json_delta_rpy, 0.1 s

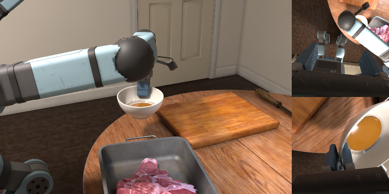R 593 -114 141, -13 -23 -97, -48 -84 26, 13. L 588 -53 495, 0 0 -100, 0 -100 0, 94. Camera 180 -1124 634, 35 84 -43, 92 -39 -1

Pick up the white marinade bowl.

{"right": {"position": {"x": 5.3, "y": -18.6, "z": 3.2}, "rotation": {"roll": 1.9, "pitch": -1.1, "yaw": -0.2}, "grip": 0.00}, "left": {"position": {"x": 0.0, "y": -0.1, "z": 0.0}}}
